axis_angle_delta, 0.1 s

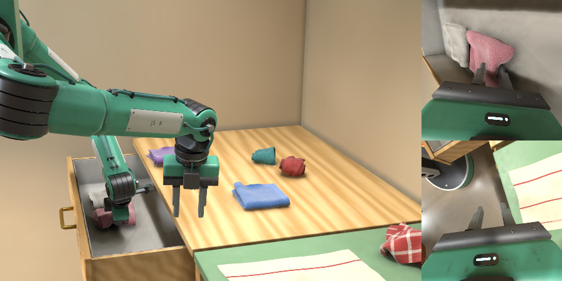R 471 -432 320, -2 17 -99, 98 -18 -5, 40. L 387 206 38, 0 68 -74, 0 -74 -68, 30. Base. Camera 203 -1596 846, 25 92 -30, 97 -26 0

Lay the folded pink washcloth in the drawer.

right position: 0.0 0.0 0.0
left position: 0.0 0.0 0.1; rotation: 0.93 -0.34 0.15 0.2; gripper: 4.0
base: 0.0 0.0 0.0
